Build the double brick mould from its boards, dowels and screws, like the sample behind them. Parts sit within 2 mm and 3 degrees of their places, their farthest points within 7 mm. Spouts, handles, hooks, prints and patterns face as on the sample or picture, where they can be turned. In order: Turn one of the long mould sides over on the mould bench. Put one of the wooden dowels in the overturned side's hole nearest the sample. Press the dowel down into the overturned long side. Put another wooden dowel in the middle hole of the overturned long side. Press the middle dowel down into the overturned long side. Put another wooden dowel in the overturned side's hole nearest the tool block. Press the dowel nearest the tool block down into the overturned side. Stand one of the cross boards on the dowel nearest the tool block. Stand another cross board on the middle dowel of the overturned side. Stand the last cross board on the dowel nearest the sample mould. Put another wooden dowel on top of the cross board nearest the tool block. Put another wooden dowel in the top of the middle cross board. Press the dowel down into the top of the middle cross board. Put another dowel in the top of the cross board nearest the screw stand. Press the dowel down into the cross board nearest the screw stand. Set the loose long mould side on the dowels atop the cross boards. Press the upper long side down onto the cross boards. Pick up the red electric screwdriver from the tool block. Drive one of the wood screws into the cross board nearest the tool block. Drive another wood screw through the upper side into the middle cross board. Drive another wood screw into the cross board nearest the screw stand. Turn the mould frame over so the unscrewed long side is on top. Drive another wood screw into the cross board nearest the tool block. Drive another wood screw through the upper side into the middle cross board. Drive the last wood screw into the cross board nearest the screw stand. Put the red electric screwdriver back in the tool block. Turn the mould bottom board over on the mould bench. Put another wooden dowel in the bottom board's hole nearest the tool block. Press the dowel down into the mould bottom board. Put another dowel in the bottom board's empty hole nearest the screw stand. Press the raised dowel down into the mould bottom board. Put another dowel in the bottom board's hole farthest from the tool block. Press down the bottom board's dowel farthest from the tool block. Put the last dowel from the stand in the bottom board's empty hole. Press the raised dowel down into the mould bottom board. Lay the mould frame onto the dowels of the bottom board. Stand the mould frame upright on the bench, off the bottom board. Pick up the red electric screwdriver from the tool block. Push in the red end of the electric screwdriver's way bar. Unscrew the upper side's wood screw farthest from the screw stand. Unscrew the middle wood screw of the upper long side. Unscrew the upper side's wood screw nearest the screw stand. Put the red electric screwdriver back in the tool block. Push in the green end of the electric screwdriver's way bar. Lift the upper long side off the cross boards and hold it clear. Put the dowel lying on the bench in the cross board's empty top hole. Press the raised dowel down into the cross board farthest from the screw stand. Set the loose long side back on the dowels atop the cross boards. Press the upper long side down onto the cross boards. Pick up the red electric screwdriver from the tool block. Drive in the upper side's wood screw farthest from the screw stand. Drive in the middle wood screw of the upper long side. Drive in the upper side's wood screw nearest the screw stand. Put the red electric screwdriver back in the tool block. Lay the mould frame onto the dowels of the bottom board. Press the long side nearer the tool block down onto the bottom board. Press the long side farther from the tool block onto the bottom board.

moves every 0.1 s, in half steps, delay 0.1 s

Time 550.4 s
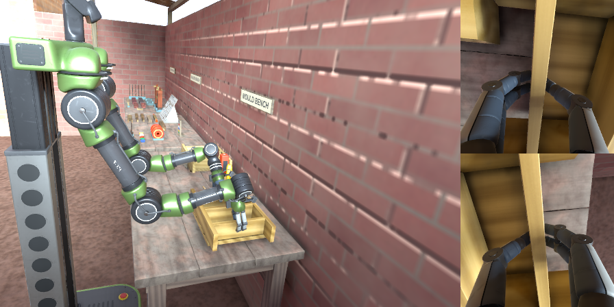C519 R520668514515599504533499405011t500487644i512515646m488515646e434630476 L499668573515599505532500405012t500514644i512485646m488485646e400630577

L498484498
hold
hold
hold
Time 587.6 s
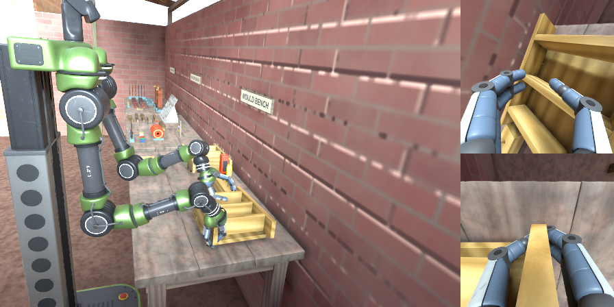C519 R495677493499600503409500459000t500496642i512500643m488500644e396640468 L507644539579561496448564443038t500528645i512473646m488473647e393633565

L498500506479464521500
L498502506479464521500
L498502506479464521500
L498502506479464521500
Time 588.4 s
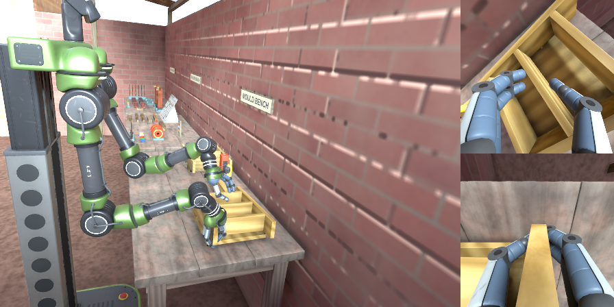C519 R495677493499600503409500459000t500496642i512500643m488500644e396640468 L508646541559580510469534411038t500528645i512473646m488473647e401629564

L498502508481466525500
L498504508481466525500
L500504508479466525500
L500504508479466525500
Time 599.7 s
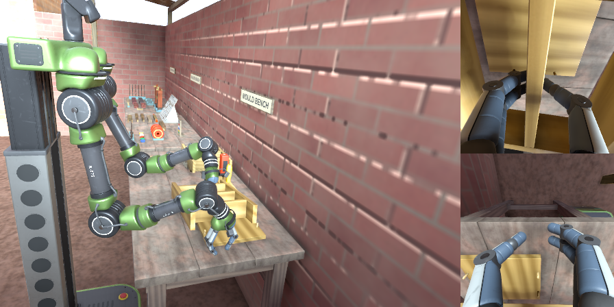C519 R502666473499600503409500459034t500474645i512525647m488525647e405639466 L485652538500600493534493406012t500513644i512485647m488485647e399630567

L431500548
hold
L490494509t500473485i500529484m500529484
hold
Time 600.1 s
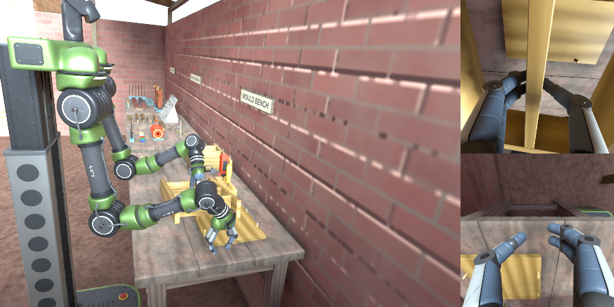C519 R502666473499600503409500459034t500474645i512525647m488525647e405639466 L471653546500600492534493406012t500513644i512485647m488485647e387635570

hold
hold
B498502500
B489508500
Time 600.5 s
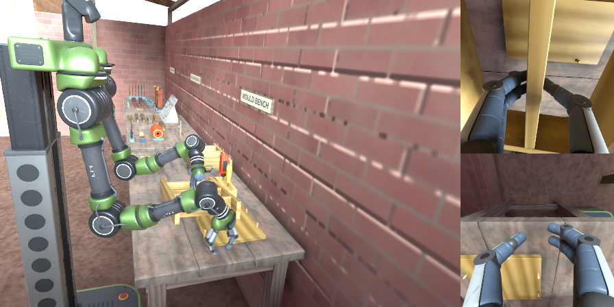C519 R502666473499600503409500459034t500474645i512525647m488525647e405639466 L472654546499600493534493406012t500513644i512485647m488485647e387635570

B476518501
B465526501
B460530501
B461530501
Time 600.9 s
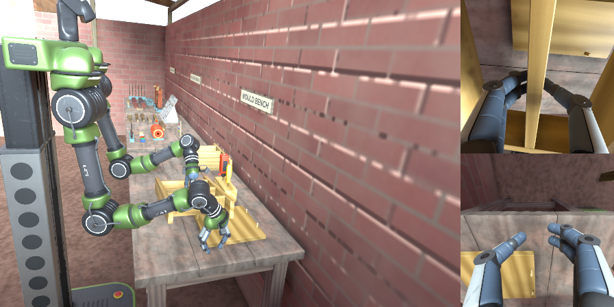C519 R493667476498600503409500459034t500474645i512525647m488525647e394639470 L462654549499600493534494406012t500513644i512485647m488485647e376635574

B468524501
B481515501
L512496495
hold
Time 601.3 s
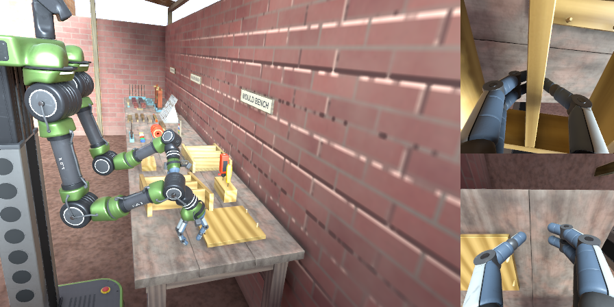C519 R474665484499600502409500458034t500474645i512525647m488525647e378639476 L443653557500600492534493406012t500513644i512485647m488485647e360635580

hold
hold
hold
hold
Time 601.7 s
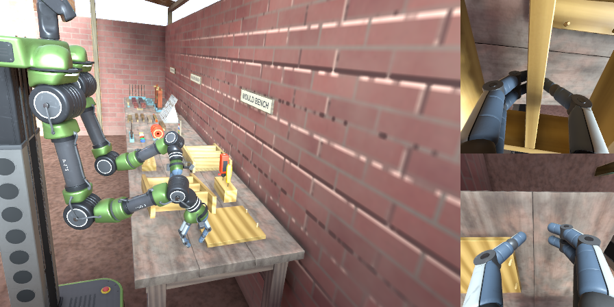C519 R477667482498600503409500458034t500474645i512525647m488525647e379639476 L446654555499600493534494406012t500513644i512485647m488485647e361635579

hold
hold
hold
hold
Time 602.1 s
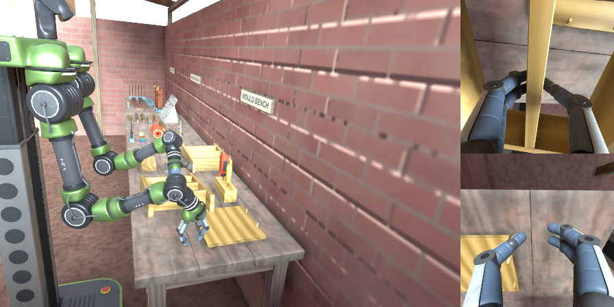C519 R475666483499600503409500458034t500474645i512525647m488525647e378639476 L445654556500600493534493406012t500513644i512485647m488485647e360635580

hold
hold
hold
L524480497514506493500
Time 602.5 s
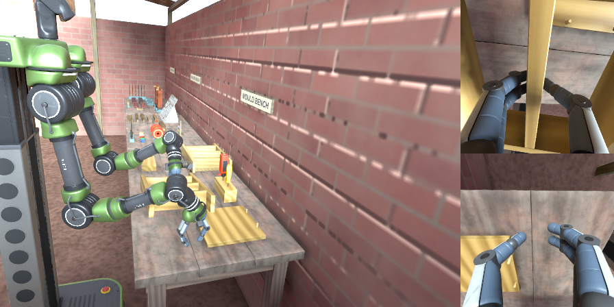C519 R476666483499600503409500458034t500474645i512525647m488525647e378639476 L445654556499600493534493406012t500513644i512485647m488485647e360635580

L550472493527512486500
L566464494535518482500
L564462500539520482500
L558460507539520482500
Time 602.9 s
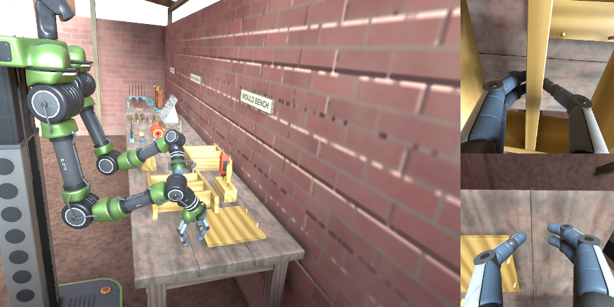C519 R476666483499600503409500458034t500474645i512525647m488525647e378639476 L452652555505600505529503404012t500513644i512485647m488485647e366633577

L553456511539522482500
L545456517539522484500
L541454524539524486500
L536454526539524488500
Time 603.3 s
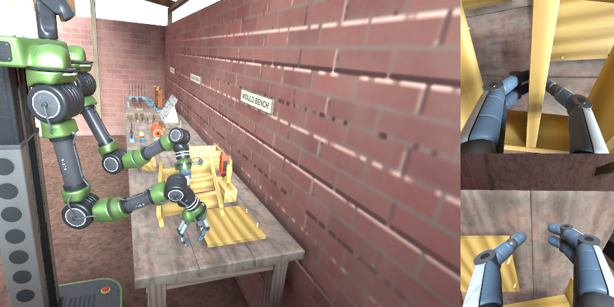C519 R476666483499600503409500458034t500474645i512525647m488525647e378639476 L462646558517595526517523404012t500514645i512486646m488486646e374629573

L532454528537524488500
L526454531537526490500
L524452533537526490500
L520452535540526492500i500525486m500526485
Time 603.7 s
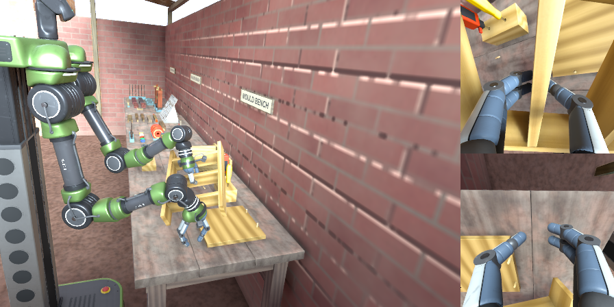C519 R476667483499600503409500458034t500474645i512525647m488525647e378639476 L469640563529585544506544410012t500516645i512487646m488487646e378627570

L518454535540526492500
L514454535540526494500
L510454535538528494500t500468483i500523488m500524487
L506456534538528496500
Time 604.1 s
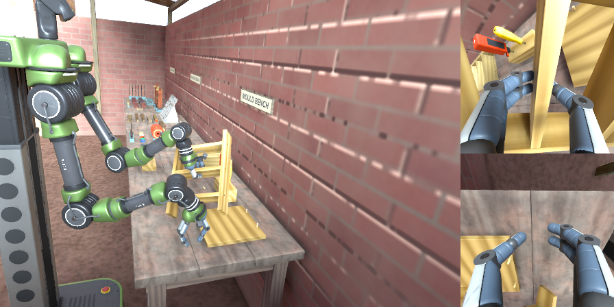C519 R476666483499600503409500458034t500474645i512525647m488525647e378639476 L474633570541571557495564423012t500517646i512489645m488489645e379626569

L504458534538528498500
L502460532538526498500
L500460532538526500500t500467482m500522488
L496462530538526500500
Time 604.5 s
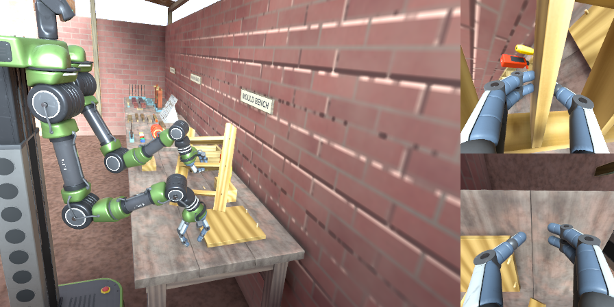C519 R476666483499600503409500458034t500474645i512525647m488525647e378639476 L476627576552557564484580442012t500518646i512489645m488489645e378626569

L496464528538526502500
L494466526538526502500
L491468525540526502500i500521490m500521489
L489470523540526504500
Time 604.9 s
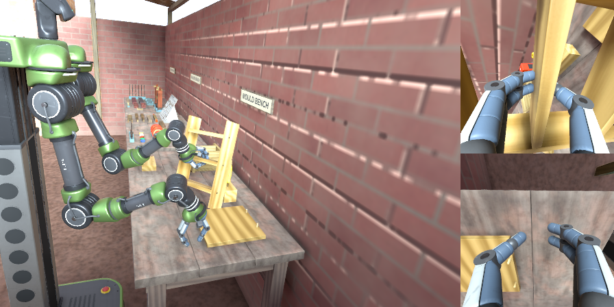C519 R476666483499600503409500458034t500474645i512525647m488525647e378639476 L476621581563542566476590465012t500518646i512490645m488490645e375628569

L487472519540526504500
L485476517538526506500
L483478513538526506500
L483482511539524508500
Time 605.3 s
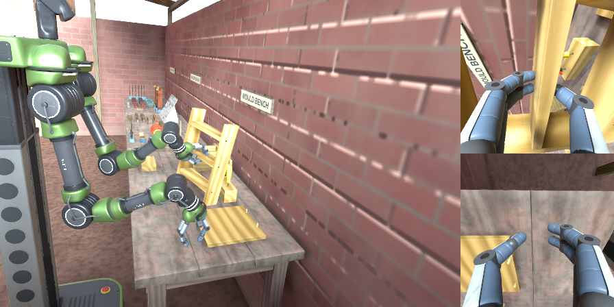C519 R476666483499600503409500458034t500474645i512525647m488525647e378639476 L475617585572528563470595492012t500519646i512490645m488490645e370631570

L480484507541524508500t500465481i500520490
L478490505541522508500
L476492501541522508500
L476496499541522508500
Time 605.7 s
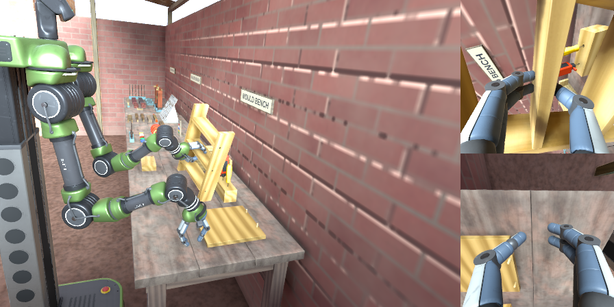C519 R476666483499600503409500458034t500474645i512525647m488525647e378639476 L473615586580518557466592519012t500519646i512490645m488490645e363634572

L474500496541522510500
L473504492541520510500
L471508488541520510500
L471510486541520512500
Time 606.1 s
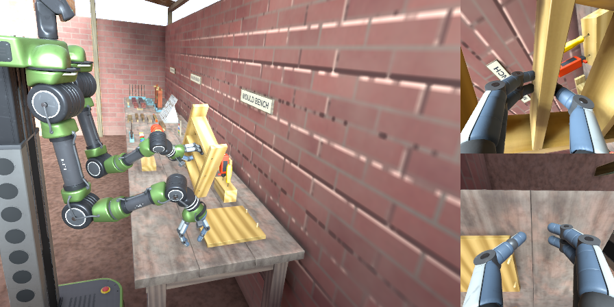C519 R476666483499600503409500458034t500474645i512525647m488525647e378639476 L469616586587510549465582545012t500519646i512490645m488490645e354637573

L469514482543518512500t500465480i500519490m500520490
L469520478543518512500
L468524474543516512500
L466528470543516512500
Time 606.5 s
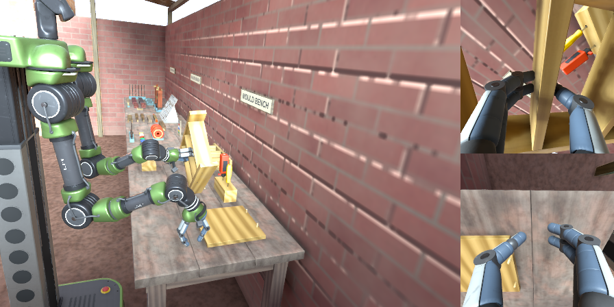C519 R476666483499600503409500458034t500474645i512525647m488525647e378639476 L465619582591505540467565568012t500518646i512490645m488490645e345639576

L466530466543514512500
L464536460543514512500
L465540458543514512500
L463546452543512512500
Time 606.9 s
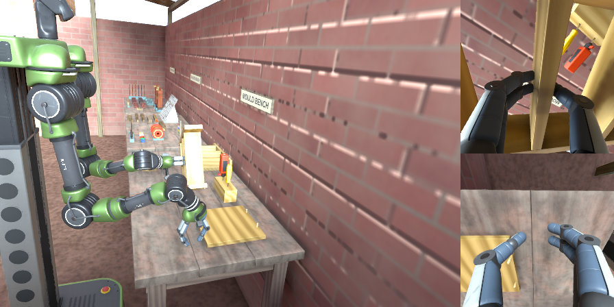C519 R476666483499600503409500458034t500474645i512525647m488525647e378639476 L459627575595502531470540587012t500518646i512489645m488489645e334640579

L463550448545512511500
L463554444545510511500
L465552446543508512500
L476534461529506508500
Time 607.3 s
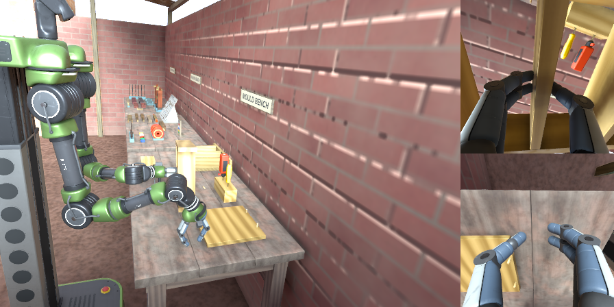C519 R476666483499600503409500458034t500474645i512525647m488525647e378639476 L454636567597502526474517595012t500517645i512488645m488488645e331640581

L487514481514504503500
Li500523489m500524488
L496494500
hold
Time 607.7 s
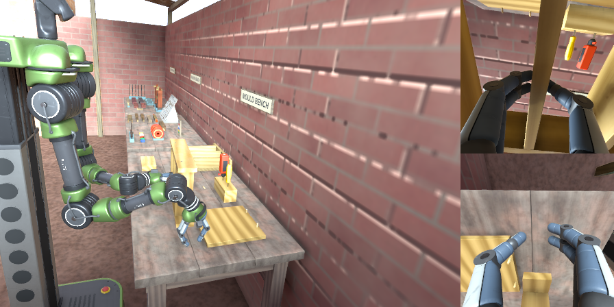C519 R476666483499600503409500458034t500474645i512525647m488525647e378639476 L451641562597502523477503597012t500515644i512487646m488486646e330640581

hold
L494516494504500500500t500470483i500526487
L491536490508500502500
L491534490
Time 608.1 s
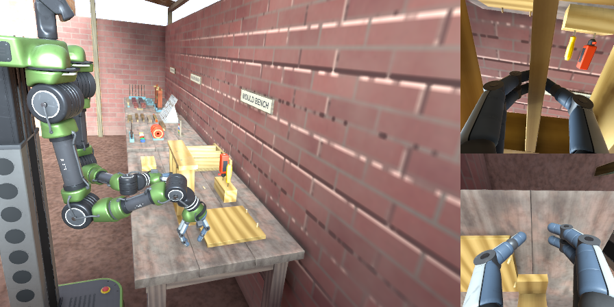C519 R476666483499600503409500458034t500474645i512525647m488525647e379639476 L451641562597502523477503597012t500514644i512486646m488486646e330640581

hold
L498498498
hold
hold
